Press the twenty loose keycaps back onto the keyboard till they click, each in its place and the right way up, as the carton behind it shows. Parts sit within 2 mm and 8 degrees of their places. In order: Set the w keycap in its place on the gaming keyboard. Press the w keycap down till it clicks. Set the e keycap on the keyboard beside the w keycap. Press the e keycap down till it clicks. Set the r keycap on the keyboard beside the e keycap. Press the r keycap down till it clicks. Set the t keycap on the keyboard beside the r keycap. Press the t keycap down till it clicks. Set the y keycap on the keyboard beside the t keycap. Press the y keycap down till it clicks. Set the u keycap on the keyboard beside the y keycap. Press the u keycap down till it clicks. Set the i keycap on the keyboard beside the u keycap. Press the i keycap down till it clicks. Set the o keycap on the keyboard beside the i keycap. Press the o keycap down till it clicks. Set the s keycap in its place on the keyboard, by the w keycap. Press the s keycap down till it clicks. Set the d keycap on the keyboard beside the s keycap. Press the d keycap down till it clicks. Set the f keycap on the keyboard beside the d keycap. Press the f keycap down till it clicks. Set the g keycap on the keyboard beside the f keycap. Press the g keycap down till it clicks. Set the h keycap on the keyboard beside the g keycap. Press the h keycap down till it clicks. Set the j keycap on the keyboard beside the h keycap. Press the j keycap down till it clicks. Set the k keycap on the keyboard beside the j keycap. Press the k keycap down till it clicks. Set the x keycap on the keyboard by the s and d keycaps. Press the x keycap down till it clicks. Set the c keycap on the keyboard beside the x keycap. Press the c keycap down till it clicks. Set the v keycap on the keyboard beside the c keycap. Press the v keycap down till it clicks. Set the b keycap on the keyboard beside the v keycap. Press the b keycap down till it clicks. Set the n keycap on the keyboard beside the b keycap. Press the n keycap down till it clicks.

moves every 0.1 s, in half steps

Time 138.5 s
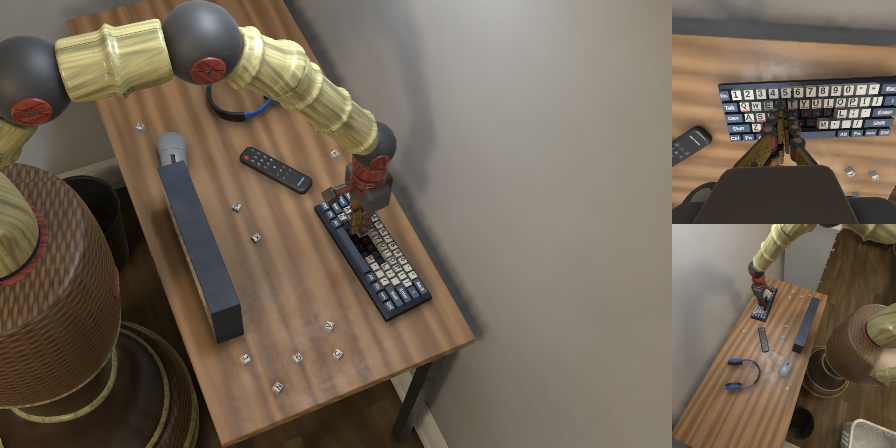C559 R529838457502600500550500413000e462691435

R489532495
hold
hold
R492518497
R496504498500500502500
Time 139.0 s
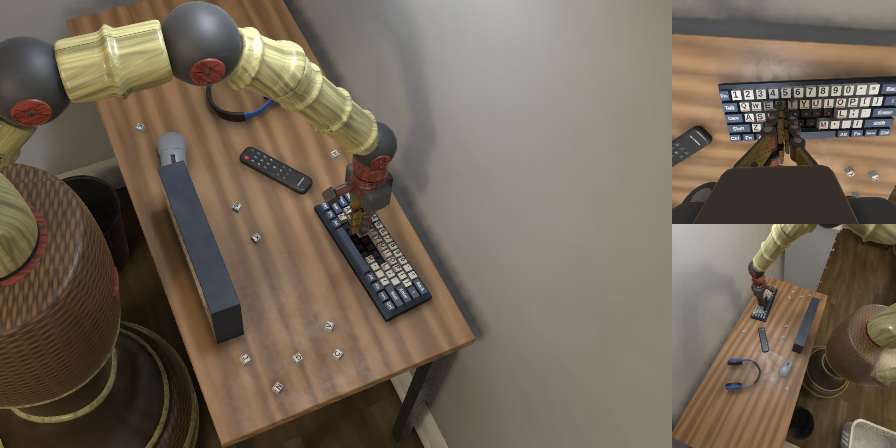C559 R529838457501600500550500413000e462692435

R498496498
R498488498
R497482496
R493478491500500500524
R485482472500498500500
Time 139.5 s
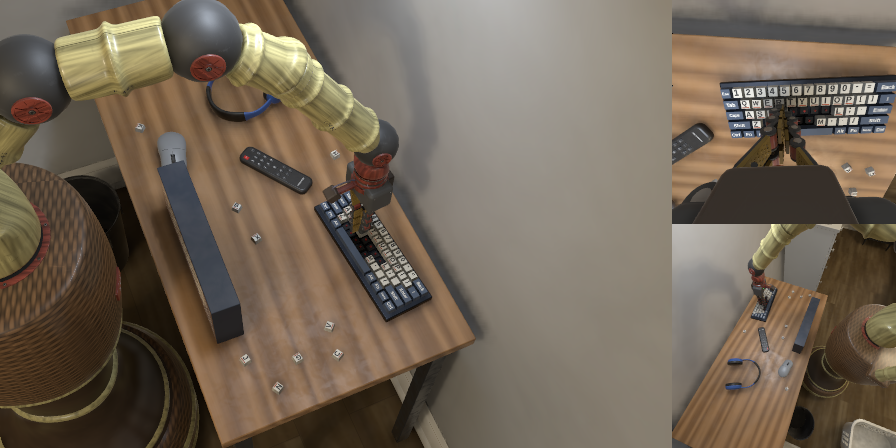C559 R529836456500600500550500413000e461689435

R476488451
R463494423
R458494402500498500500
R449496389500496500500
R447496387
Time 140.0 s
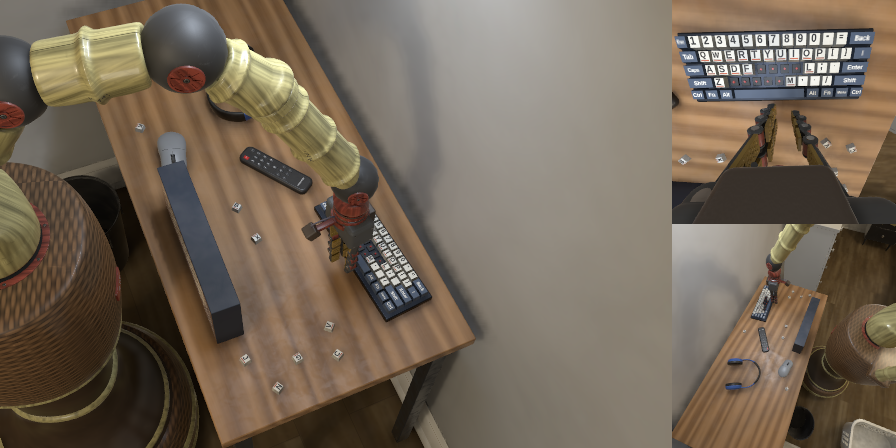C559 R518835432501600501552500415024e458681423

R445498386500498500500
R447498387500498500500
R448498385500496502500
R447498387
R451498391498498500500
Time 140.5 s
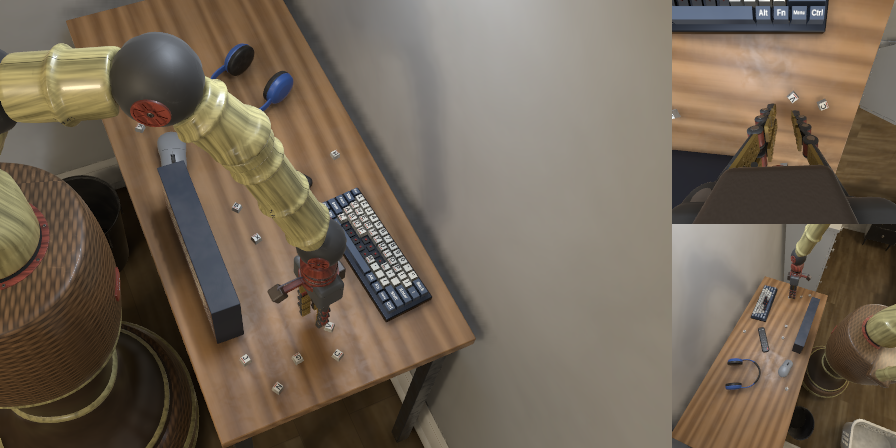C559 R505835403501600502554501416024e453676405

R454500402498498500500
R463512425
R476524449
R489526474
R497518492498498500500
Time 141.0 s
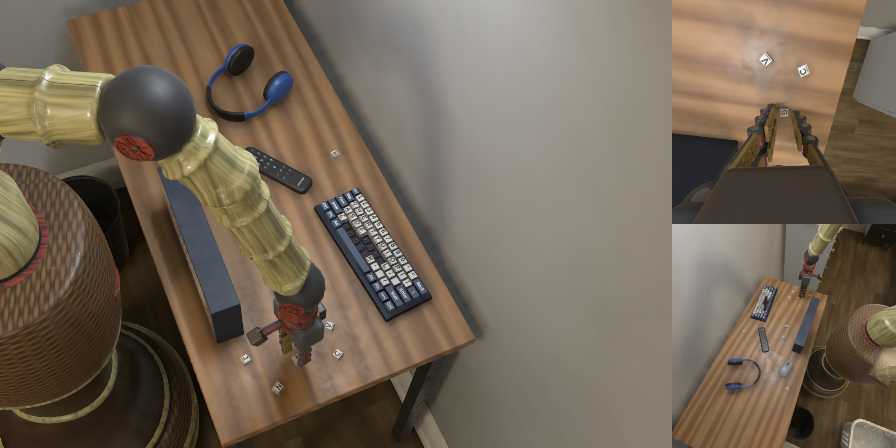C559 R499840388501600501555501416024e452677394

R498506500
hold
hold
hold
hold
